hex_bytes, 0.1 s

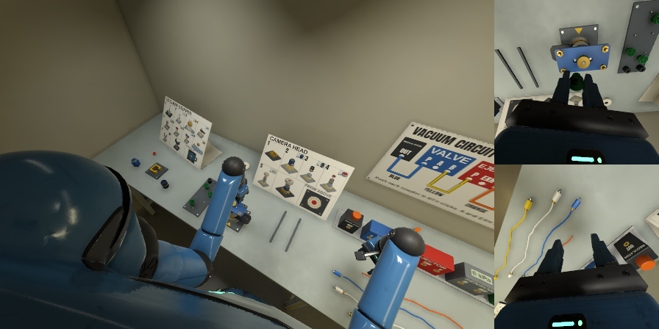R 427 753 168, 0 100 0, -32 0 95, 54. L -41 723 414, 1 100 7, -68 -4 73, 26. Base. Camera 916, 0 77 64, 100 0 0

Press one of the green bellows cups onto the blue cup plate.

8008008008008008006E27CF7B684B82083A831FFF800800800
